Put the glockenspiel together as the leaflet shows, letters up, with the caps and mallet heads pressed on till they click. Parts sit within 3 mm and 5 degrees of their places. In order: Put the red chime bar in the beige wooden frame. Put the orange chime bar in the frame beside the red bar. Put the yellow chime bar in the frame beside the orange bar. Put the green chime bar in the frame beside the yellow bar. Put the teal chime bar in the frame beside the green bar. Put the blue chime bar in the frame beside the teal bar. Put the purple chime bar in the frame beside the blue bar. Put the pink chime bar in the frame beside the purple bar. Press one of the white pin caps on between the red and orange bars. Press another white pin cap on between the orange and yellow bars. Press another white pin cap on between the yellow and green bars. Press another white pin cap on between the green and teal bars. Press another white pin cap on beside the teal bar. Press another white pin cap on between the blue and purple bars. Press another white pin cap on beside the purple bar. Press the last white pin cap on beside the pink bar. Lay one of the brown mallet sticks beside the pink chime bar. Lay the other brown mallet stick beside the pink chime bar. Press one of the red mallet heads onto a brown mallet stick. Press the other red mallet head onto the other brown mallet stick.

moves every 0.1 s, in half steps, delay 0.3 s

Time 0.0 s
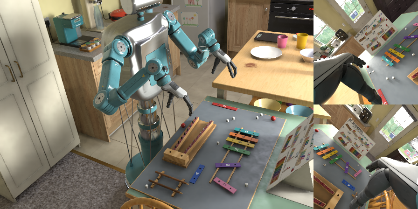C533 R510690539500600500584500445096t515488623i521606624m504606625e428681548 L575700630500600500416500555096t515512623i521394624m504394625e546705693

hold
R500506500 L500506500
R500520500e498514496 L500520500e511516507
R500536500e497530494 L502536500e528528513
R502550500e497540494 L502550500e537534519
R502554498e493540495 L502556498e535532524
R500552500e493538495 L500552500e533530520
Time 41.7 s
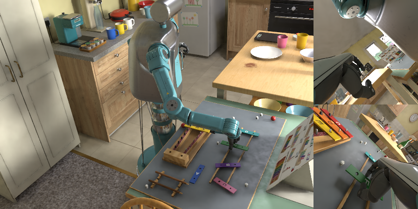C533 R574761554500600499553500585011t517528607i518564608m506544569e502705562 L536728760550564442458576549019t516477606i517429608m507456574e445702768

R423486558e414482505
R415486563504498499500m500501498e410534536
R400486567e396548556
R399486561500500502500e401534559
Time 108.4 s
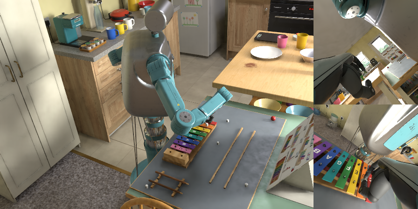C533 R544749588501600499432501573002t518534606i519557609m507545563e512701527 L508728732561564454449577539019t516477606i517429608m507456574e418702720

hold
hold
hold
R498510500507500493500
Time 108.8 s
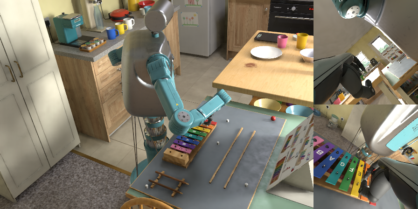C533 R543751587500600500432500573002t518534606i519557609m507545563e510699526 L508728732561564454449577539019t516477606i517429608m507456574e418702720

R498522498514500486500
R498524496512500486500
R498522498509500491500
R500518500
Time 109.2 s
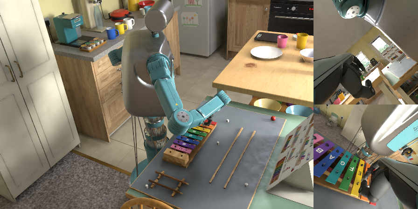C533 R543752588503600503432500573002t518534606i519557609m507545563e509699525 L508728732561564454449577539019t516477606i517429608m507456574e418702720

R500512500
R500510500
R500510500
hold
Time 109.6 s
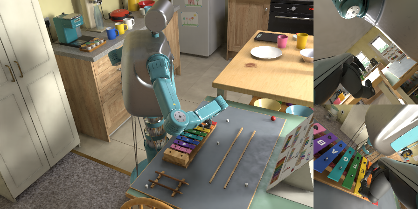C533 R543757587509599509432500573002t518534606i519557609m507545563e505697523 L508728732561564454449577539019t516477606i517429608m507456574e418702720

hold
hold
R500504500t501510495i502488492m500500501
R500510500t501514493i502485489
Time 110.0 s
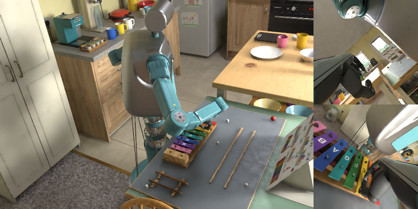C533 R543758587509599509432500573002t518534606i519557609m507545563e505698524 L508728732561564454449577539019t516477606i517429608m507456574e418702720

R500512500
R500512498t501515493i503483489
Rm500500499
Rt502515493
hold
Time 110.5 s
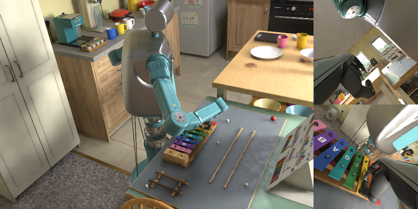C533 R543759588509599509432500573002t518534606i520557608m507545563e505699524 L508728732561564454449577539019t516477606i517429608m507456574e418702720

R500510500
R500508500
R500502500
R500496500
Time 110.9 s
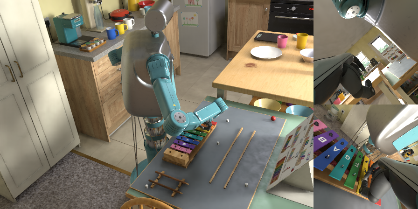C533 R543759588509599509432500573002t517534606i519558609m507545563e505699524 L508728732561564454449577539019t516477606i517429608m507456574e418702720

hold
hold
Rt502512494i503487491
R500500500t501504498i501495497
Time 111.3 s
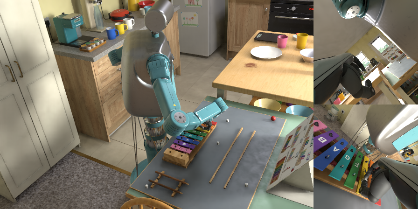C533 R542759588508599508431500573002t517534606i519557609m507545562e505699524 L508728732561564454449577539019t516477606i517429608m507456574e418702720

Rt500499500i500501500
R500496500
R502488500t500497501i500502500
R506478503t500497501i500502500
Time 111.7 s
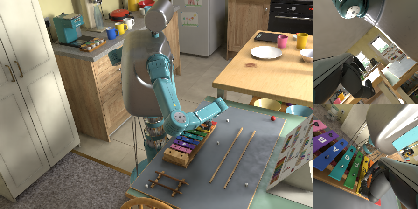C533 R543759588509599509432500573002t518534606i518557609m507545562e505699524 L508728732561564454449577539019t516477606i517429608m507456574e418702720

R522476517498496502500t500494500i500507500m500500502
R545480535496492502500t499494500i499508499m500499506
R571490551495486505500t500498499m500498507
R593496567495484507500i499502499m500499507
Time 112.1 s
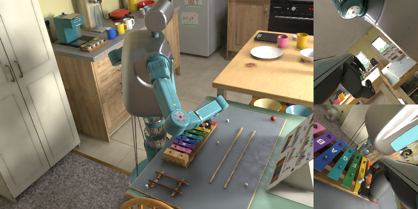C533 R544756588509599508431500573007t518531607i518560609m507545563e506698524 L508728732561564454449577539019t516477606i517429608m507456574e418702720

R605498577493482505500m499500506
R605500579493482505500e619512612
R593500569492482503500e605482595
R576500557494486503500e581474580
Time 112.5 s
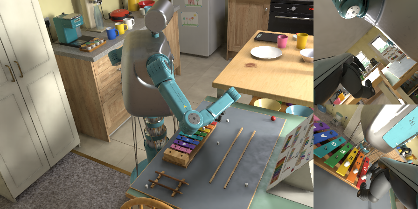C533 R560754600504600506424499565013t517527606i517567608m507543571e522710537 L508728732561564454449576539019t516477606i517429608m507456574e418702720

R551508536496492501500
R529518521498496498500
R511520507498498498500
R502518502m500500501
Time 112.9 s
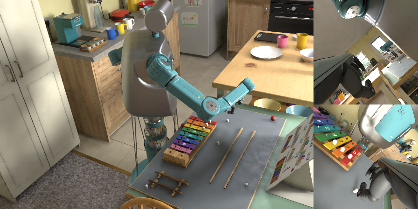C533 R578754614499600501417499556013t518527606i517567608m506543574e544708559 L508728732561564454449576539019t516477606i517429608m507456574e418702720

hold
R500504500
hold
hold
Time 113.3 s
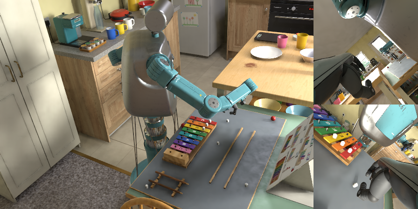C533 R580758615500600500416500555012t518528606i517567608m506543574e547708564 L508728732561564454449577539019t516477606i517429608m507456574e418702720

R500510500
R500522500
R500536500
R500544500
R502542500
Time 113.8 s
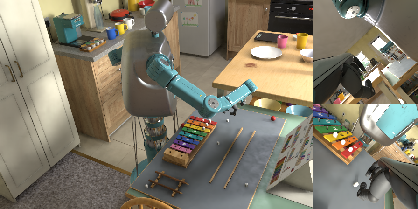C533 R580759615500600500416500555012t518528606i517567608m506543574e547709564 L508728732561564454449577539019t516477606i517429608m507456574e418702720

R502534498
R500522500
R498512500
R500504500
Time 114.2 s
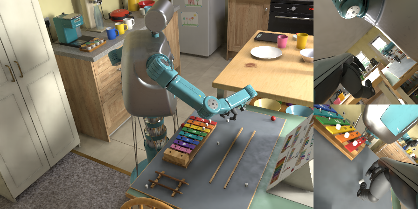C533 R581768615500600500416500555012t518528606i517567608m506543574e546711567 L508728732561564454449577539019t516477606i517429608m507456574e418702720

hold
hold
R500500500
Rt500502500i500497499
Rt500505500i501495499
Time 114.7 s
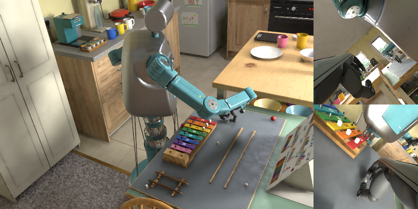C533 R581770615500600500416500555012t518528606i517567608m506543574e546712567 L508728732561564454449577539019t516477606i517429608m507456574e418702720

Ri501495500
Ri501495500
Ri500495500
Rt500501500i500495500
Rt500502500i500495500
Rt500499500i500499500
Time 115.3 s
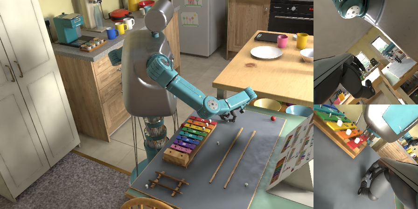C533 R581770615500600500416500555005t518532606i518562608m506543574e546712567 L508728732561564454449577539019t516477606i517429608m507456574e418702720

R500500500t501502498i501497497m500500498
Rt501505497i501494496m500500497
R500498500t501507497m500500497
R498488498t500507497i501493497m500500497
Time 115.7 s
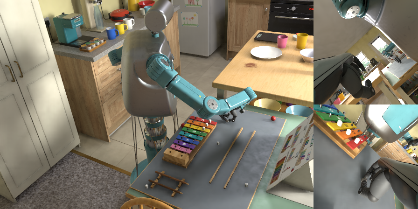C533 R580770615500600500416500555003t517533606i518558609m506543574e546712567 L508728732561564454449577539019t516477606i517429608m507456574e418702720

R496472497t500505498i501495498m500500497
R482450484t500502499i501497499m500500497
R464434470m500500497
R439436451t500503498i501496498m500500497
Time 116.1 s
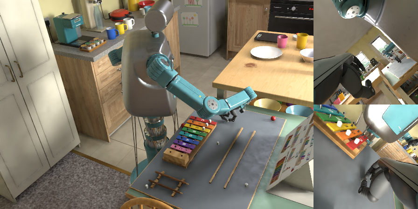C533 R580769615500600500416500555002t518534606i518558607m506543571e546712567 L508728732561564454449577539019t516477606i517429608m507456574e418702720

R419448436t500504498i500495498m500500497
R406460425500498502500i500495497m500500497
R401468420t500505498i501494497m500501498e423466401
R401472420501498504500t500506497i501493496m500501498
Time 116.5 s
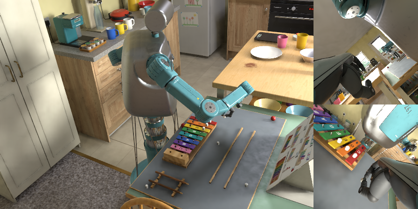C533 R573757609501600500416501555002t518534606i519558608m506543567e541710555 L508728732561564454449577539019t516477606i517429608m507456574e418702720

R403472422501498504500t501507496m500501499
R415478432
R433488446500498502500t501508496i502491496
R457506465
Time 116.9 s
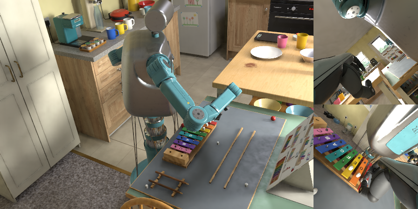C533 R553749592501600500416501554002t518534606i518558608m506544564e525703534 L508728732561564454449577539019t516477606i517429608m507456574e418702720

R478520483t500507497i501493497
R491524493t500504498i500495497m500501499
R498520496m500501500
R500512500m500500501
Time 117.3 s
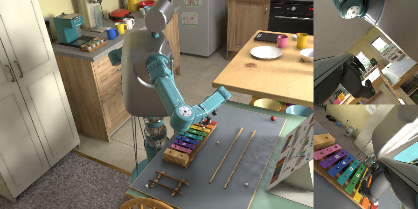C533 R538747581501600500415501553002t518534606i519557608m506544563e511692523 L508728732561564454449577539019t516477606i517429608m507456574e418702720

Ri501496498
hold
hold
R500510502502500502500
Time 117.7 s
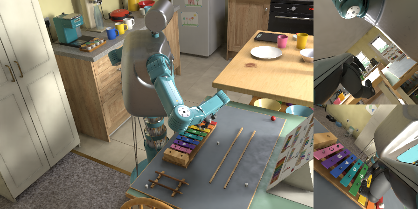C533 R537751580500600500415500553003t518534606i518557608m506545563e510692522 L508728732561564454449577539019t516477606i517429608m507456574e418702720

R500520502503500506500
R500524502
R502522500
R502518500
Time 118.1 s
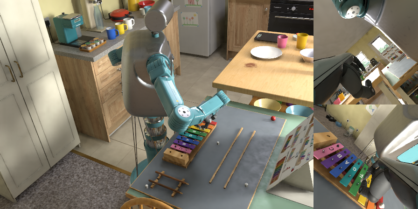C533 R537752580500600500415499553002t518534606i519557608m506545564e510693523 L508728732561564454449577539019t516477606i517429608m507456574e418702720

R500512500500500500500
R500510500
R500510500
hold
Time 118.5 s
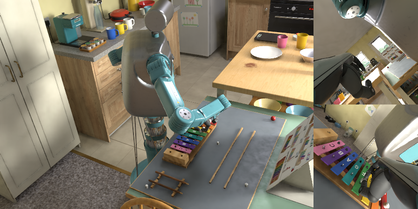C533 R537756580497600501415497553002t518534606i519557608m506545564e511696524 L508728732561564454449577539019t516477606i517429608m507456574e418702720

hold
hold
R500504502t500506497i501494496
R500508502t500507497i501492496
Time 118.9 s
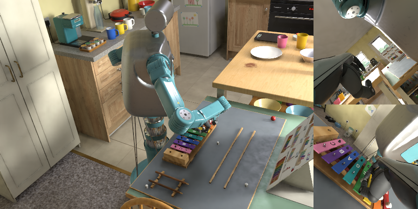C533 R537758580497600501415497553002t518534606i519557608m506545564e511696524 L508728732561564454449577539019t516477606i517429608m507456574e418702720

R500512500
R500514500t501509496i502491495m500500499
Rt501510495i502489494
Rt501512494i502488493
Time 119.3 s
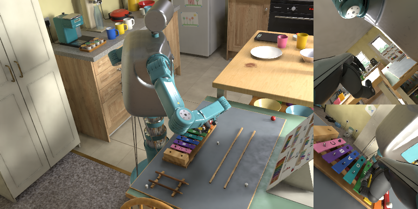C533 R537759580497600501415497553002t518534606i518557608m506545564e511697524 L508728732561564454449577539019t516477606i517429608m507456574e418702720

Rt501513493i503486492
Rt501515493i503485491
hold
R498502500t502515492
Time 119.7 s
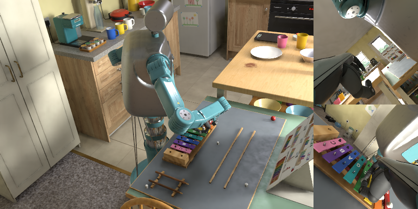C533 R537759580497600501415497553002t518534606i518558608m506545563e511697525 L508728732561564454449577539019t516477606i517429608m507456574e418702720

R498496500
hold
Rt502512494i502488492
R500500500i502487492
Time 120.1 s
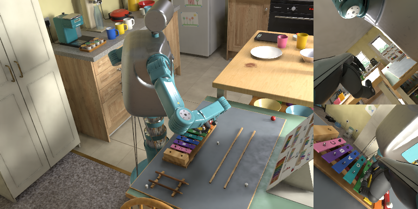C533 R537759580497600501415497553002t518534606i519557608m506545563e511697525 L508728732561564454449577539019t516477606i517429608m507456574e418702720

Rt501512494i502488492
Rt501511495i502489494
R500504500t500507497i500492496
R500508500t502507497i499492495
